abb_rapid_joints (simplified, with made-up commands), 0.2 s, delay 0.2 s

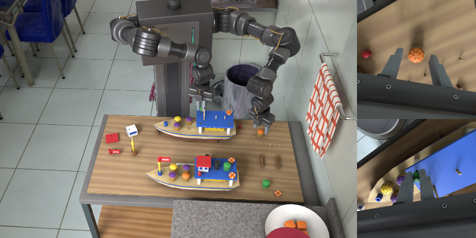R joints 113 -10 -109 98 -63 20 49, 428 64 143, -1 1 -100, 51 86 0, 13. L joints 104 30 -125 91 -74 13 96, 529 333 60, -13 16 -98, 78 62 0, 49. Torso joints 693. Base. Camera 1683 -233 1328, -71 11 -70, 16 99 -1
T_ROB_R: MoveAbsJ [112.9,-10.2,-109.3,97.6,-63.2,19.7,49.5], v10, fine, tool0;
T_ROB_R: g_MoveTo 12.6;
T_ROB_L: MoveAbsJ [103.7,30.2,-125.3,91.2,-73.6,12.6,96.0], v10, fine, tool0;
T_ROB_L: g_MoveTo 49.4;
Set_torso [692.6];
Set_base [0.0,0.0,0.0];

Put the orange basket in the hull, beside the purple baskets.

T_ROB_R: MoveAbsJ [111.9,-10.2,-109.9,97.7,-62.7,18.5,49.3], v30, fine, tool0;
T_ROB_R: g_MoveTo 0.0;
T_ROB_L: MoveAbsJ [101.0,29.9,-125.6,89.7,-72.1,11.0,95.6], v60, fine, tool0;
T_ROB_L: g_MoveTo 9.3;
